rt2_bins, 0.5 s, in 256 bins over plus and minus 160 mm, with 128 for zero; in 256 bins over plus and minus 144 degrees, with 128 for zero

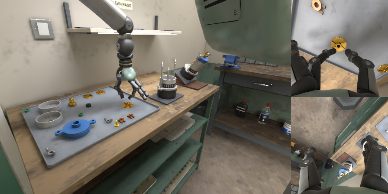R 449 -183 363, 0 0 -100, 0 100 0, 126, tips 0 -75 145, 23 74 147, 0 74 147, -23 74 147. L 508 298 57, -1 1 -100, 29 96 0, 22, tips 0 23 145, 23 -101 130, 0 -16 146, -23 -99 132. Base. Camera -153 219 343, 92 -2 -40, -2 -100 2

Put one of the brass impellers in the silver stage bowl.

0 128 128 128 128 128 128 0 128 128 128 128 128 128 128 128 128 128 128 128 128 128 127 128 128 128 206 128 128 128 128 127 127 128 125 129 128 127 128 128 128 128
